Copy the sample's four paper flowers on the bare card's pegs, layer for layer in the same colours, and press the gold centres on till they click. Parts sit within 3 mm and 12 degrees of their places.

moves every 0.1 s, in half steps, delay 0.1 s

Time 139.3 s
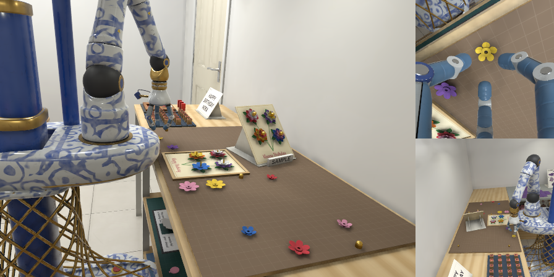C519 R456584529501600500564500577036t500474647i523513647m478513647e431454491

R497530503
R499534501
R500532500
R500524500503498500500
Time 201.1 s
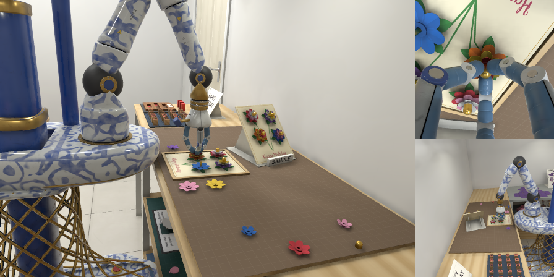C519 R498589483501600500478500597007t500490645i510506645m489507645e457456479

R500488500
R500492500
hold
hold
Rt500507496i491495495m509495495
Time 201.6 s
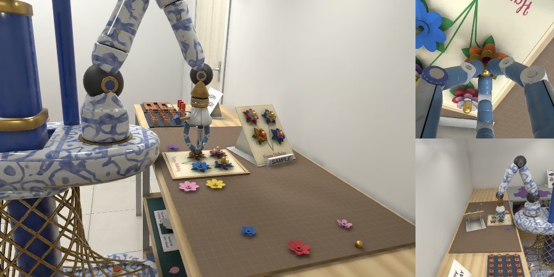C519 R498588483500600500478500597008t500489646i511506646m489507645e455455478

Rt500501500i499500500m501500500
Rt500499500i501500500m499500500
Rt500499500i501501500m499501500
Rt500498499i501501499m499501499
Ri501501499m499501499
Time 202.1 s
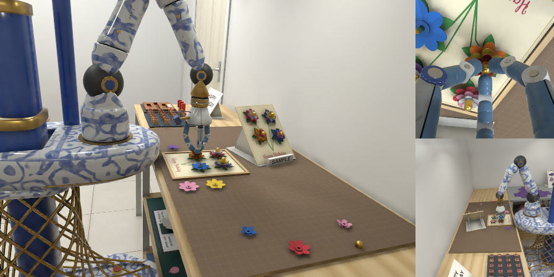C519 R498588483500600500478500597011t500487646i512507646m488508646e455455478

Rm499500500
Rt500497501i502501501
Rt500497501m499500501
Rm499500501
Rm499500501
Rt500499500i501501500
hold
R500494500
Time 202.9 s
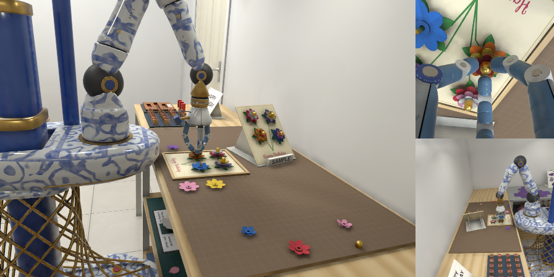C519 R498588483500600500478500597018t500483646i515508646m485508647e455455478

R500486500
R500474500
R500460500
R500458500
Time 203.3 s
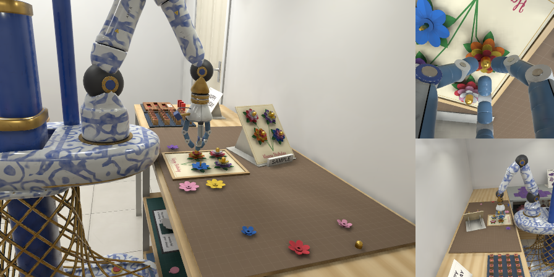C519 R498583483500600500478500597018t500483646i515509646m485508647e452454477

R500468500
R500482500
R500492500
hold
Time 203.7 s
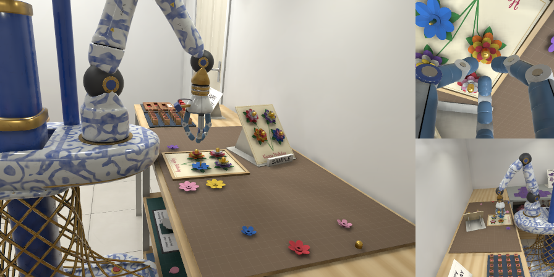C519 R497577483500600500478500597018t500483646i515509646m485508647e446452473

hold
hold
B495495500
B488487500
R498498496 B482481500
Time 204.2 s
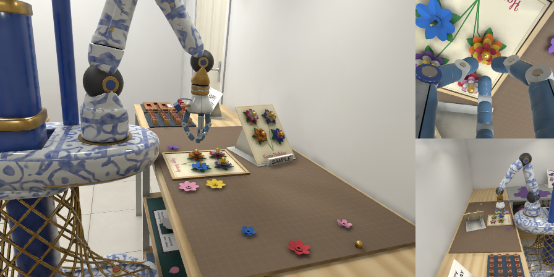C519 R496577480500600500478500597018t500483646i515509646m485508647e445452470

B482481500
B488488500
B496493500
B501490500
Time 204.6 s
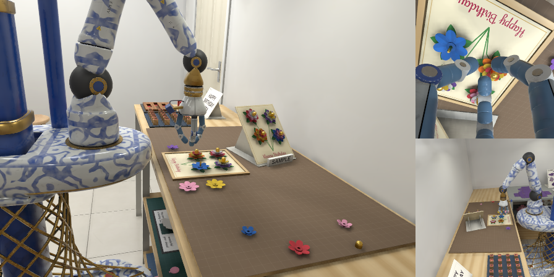C519 R492577473500600500478500597018t500483646i515509646m485508647e441452463

B502479500
B502467500
B502457500
B502450500
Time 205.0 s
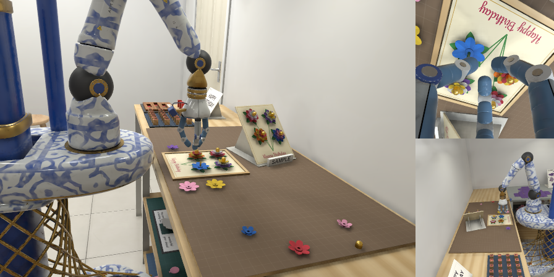C519 R497577461500600500478500597018t500483646i515509646m485508647e446452451

B502446500
B502445500
B502447500
B502451500
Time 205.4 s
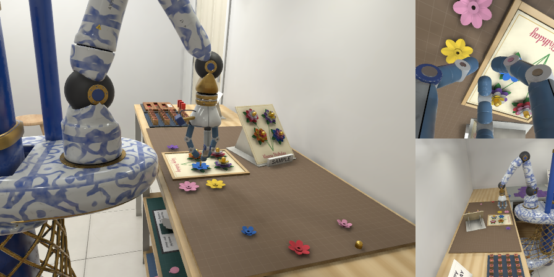C519 R504577441500600500478500597018t500483646i515509646m485508647e451452434

B501457500
B501465500
B501476500
B501487500
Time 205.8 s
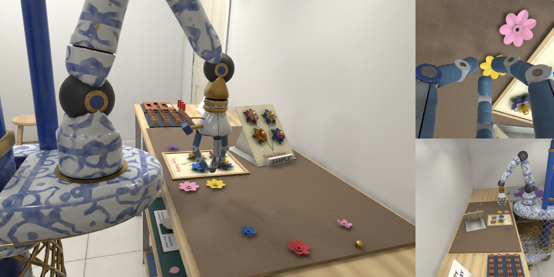C519 R510577424500600500478500597018t500483646i515509646m485508647e458452414

R500500503
hold
hold
hold
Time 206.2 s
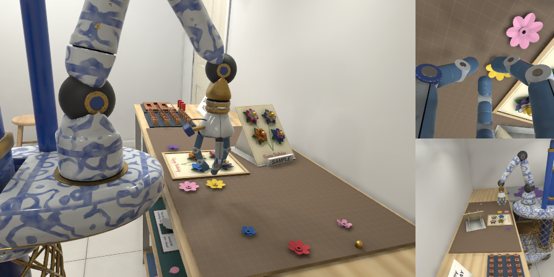C519 R510577423500600500478500597018t500483646i515509646m485508647e459452414

R500500500t500499500i501500500m499501500
R496500507t500493500i506503500m494503500
R492500517500502500500t500488500i510506500m489506500
R486502530500504500500t500488500i511506500m489506500
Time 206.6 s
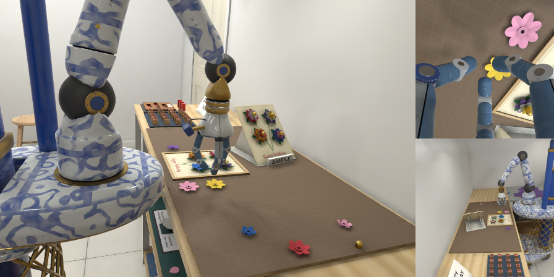C519 R509577425500600500478500598030t500476646i520511646m480511647e458452414

R481504545500504500500
R474504561500506500500
R468504574500508500500
R464506584500512500500
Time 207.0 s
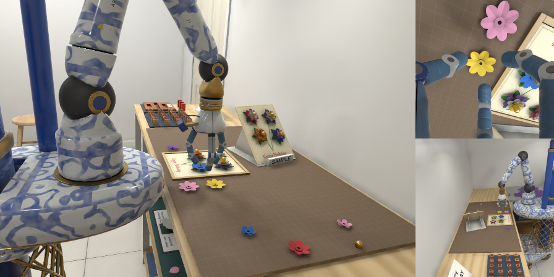C519 R504578437501600500483500598046t500469646i527515646m473515647e457452417

R460506591501514501500
R459506595501516501500
R459506595501518501500
R459506595503520500500
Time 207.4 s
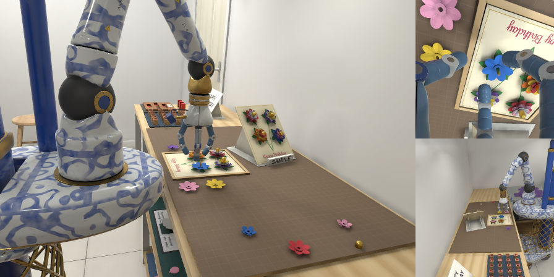C519 R495580458500600499494501600046t500469646i527515646m473515647e455454425

R459506595503520500500
R459506595500520500500e483518555
R459506595500518500500e481520556
R459506595501516501500e481522553
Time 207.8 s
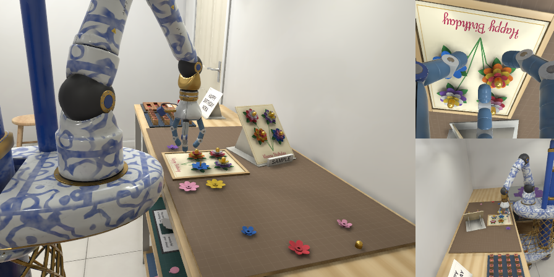C519 R486581478500600499509501600046t500469646i527515646m473515647e452457437

R460506594503516500500
R463506588503514500500
R467506581503510500500
R473504565501506501500
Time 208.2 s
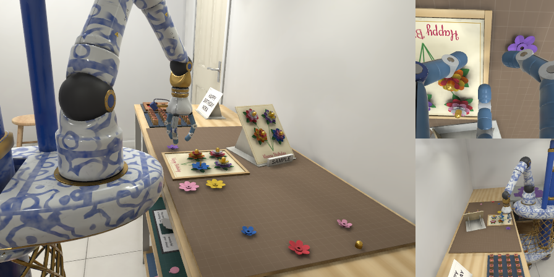C519 R477583497500600499519500598046t500469646i527515646m473515647e448463447

R478504550501504501500
R486502536503504500500
R490502523
hold
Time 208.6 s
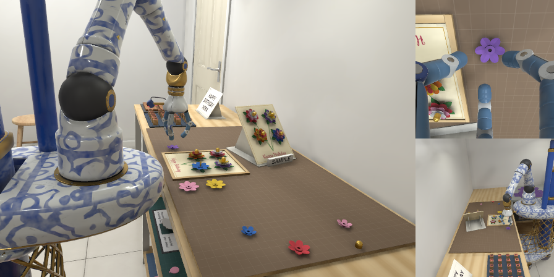C519 R473583506500600500522500598046t500469646i527515646m473515647e446466452

R500500503500500500500
hold
hold
R499504499
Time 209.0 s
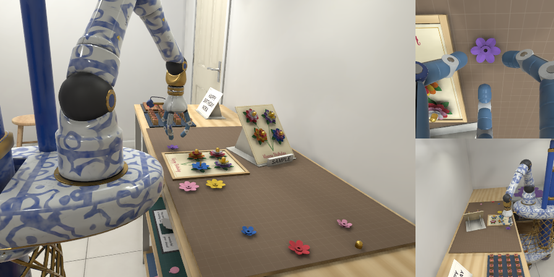C519 R473583506500600500522500598046t500469646i527515646m473515647e446466452

R497512500
R496522499500502500500
R496530499500504500500
R497532500
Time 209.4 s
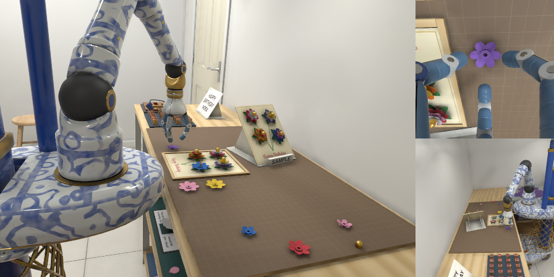C519 R473588506500600500523500597046t500469646i527515646m473515647e447468454

R499532501
R500524500
R500516500
R500508500
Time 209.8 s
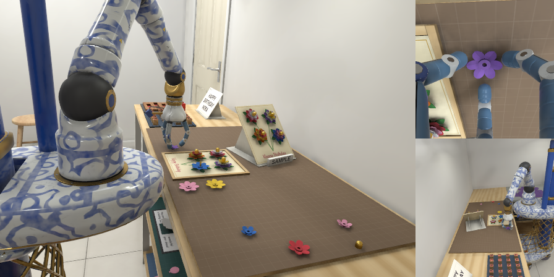C519 R472593506500600500523500597046t500469646i527515646m473515647e447470457

hold
hold
Rt500505500i495498500m505497500
Rt500511500i491495500m510494500
Rt500511500i490495500m511494500
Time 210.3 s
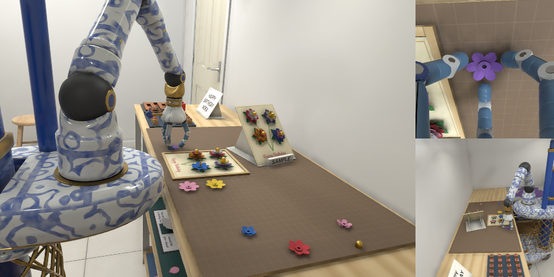C519 R472594506500600500523500597037t500474646i524513647m477513647e448470458

Rt500511500i490494500m511494499
Rt500504500i496498500m505497499
Rt500504500i495497500m504498500
Rt500502499i497499499m503498499
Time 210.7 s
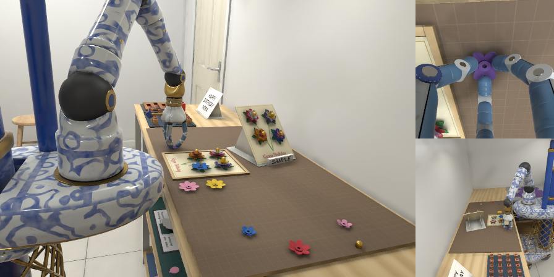C519 R472594506500600500523500597020t500482647i517509647m484509647e448470458

Rt500504498i494497497m507496497
hold
Ri494497497
hold
hold
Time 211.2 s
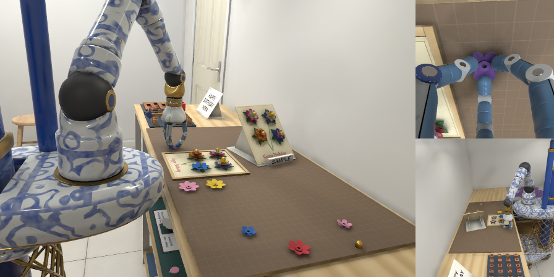C519 R472594506500600500523500597020t500482647i516509647m484509647e448470458

R499492499
R500482497
R503468497
R507458493500502500500
R516448479
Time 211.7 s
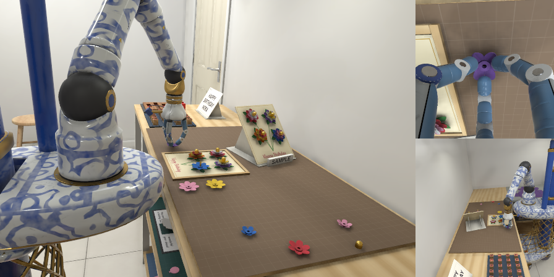C519 R473589506500600500524500597020t500482647i516509647m484509647e447467454

R525446464500502500500
R539452443499504501500
R548462430499504501500
R555474423500504500500e509474454
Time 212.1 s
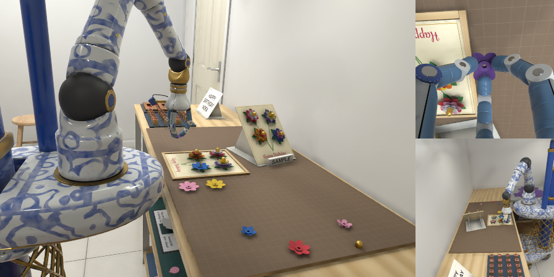C519 R479578496500600500526500597020t500482647i516509647m484509647e449460443

R556484418499506499500e510480460
R556492418497506500500
R556496421497506500500
R552498426
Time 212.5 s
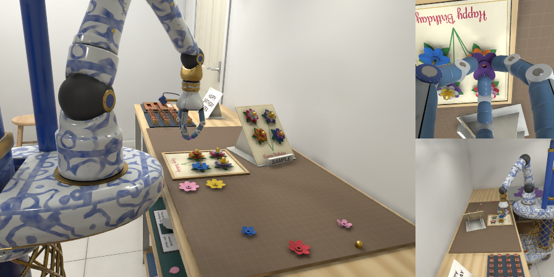C519 R492575479500600500530500596020t500482647i516509647m484509647e452456434

R545500433500504500500
R539500446
R531500458499502499500
R521500471
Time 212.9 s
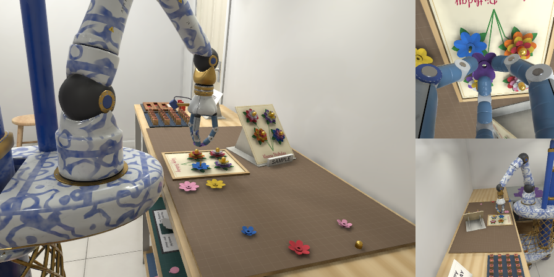C519 R500575467499600501532499595020t500482647i516509647m484509647e455455430

R512500481
R505500491
hold
hold
